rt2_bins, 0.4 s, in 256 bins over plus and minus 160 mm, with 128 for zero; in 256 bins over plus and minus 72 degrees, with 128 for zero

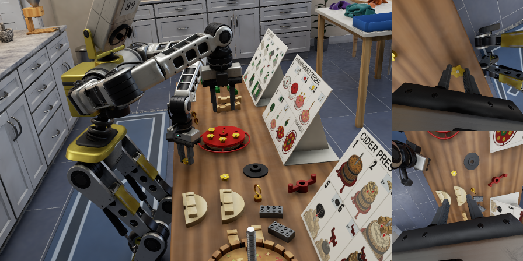R 490 -222 1061, 0 0 -100, 97 23 0, 40. L 325 -125 814, 0 0 -100, -90 44 0, 27. Base. Camera 688 -1250 1506, -24 86 -44, 97 22 -10

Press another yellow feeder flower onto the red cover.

0 128 128 128 128 128 128 161 143 165 167 129 128 129 254 128 128 128
